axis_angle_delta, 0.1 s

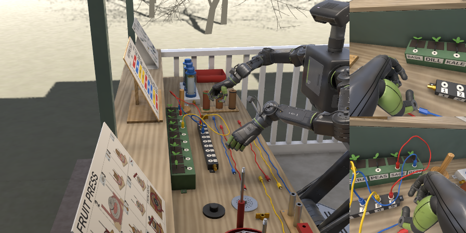R 508 -247 154, 27 37 -89, 81 -58 0, 12, tips 17 28 106, 17 66 108, 6 43 74, -10 40 66, -21 39 59. L 511 248 150, 26 -38 -89, -83 -56 0, 12, tips 17 -28 106, 17 -66 108, 7 -44 74, -10 -40 67, -21 -39 60. Base. Camera 814 1609 886, -4 -92 -40, -100 5 -2

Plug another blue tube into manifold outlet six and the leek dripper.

right position: 0.0 -0.4 -0.1; rotation: 1.00 0.07 0.01 0.2; gripper: 1.2; thumb: 0.0 0.0 0.0; index: 0.0 0.0 0.0; middle: 0.0 0.0 0.0; ring: 0.0 0.0 0.0; little: 0.1 0.0 0.0
left position: 0.0 -0.4 0.1; rotation: 0.98 -0.11 -0.14 0.2; gripper: 1.2; thumb: 0.0 0.0 0.0; index: 0.0 0.0 0.0; middle: 0.0 0.0 0.0; ring: 0.0 0.0 0.0; little: 0.0 0.0 0.0
base: 0.0 0.2 0.0
